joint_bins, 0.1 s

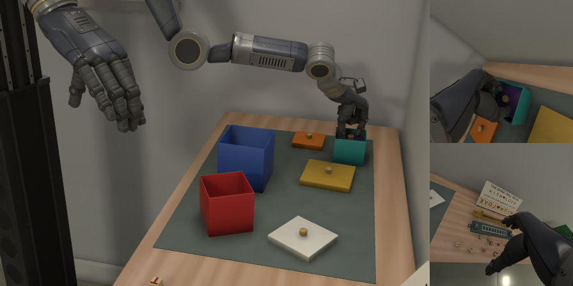R joints 59 57 -62 119 44 -98 34, 463 -240 357, 0 0 -100, 100 0 0, 96, tips 15 -12 123, 21 106 124, 4 106 125, -13 107 122, -28 104 102. L joints 16 36 18 48 -37 -55 49, 560 495 69, 1 -1 -100, -38 -93 0, 22, tips 15 -21 125, 15 -74 125, 7 -43 72, -10 -40 64, -22 -40 56. Torso joints 750. Base. Camera 966 -708 625, -51 74 -43, 82 57 0

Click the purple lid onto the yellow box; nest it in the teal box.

128 128 128 128 128 128 128 255 128 128 128 128 128 128 128 128 128 128 128 128 128 128 128 128 127 128 135 131 124 122 56 128 128 128 128 128 128 128 128 128 128 128 128 128 128 130 128 128 128 128
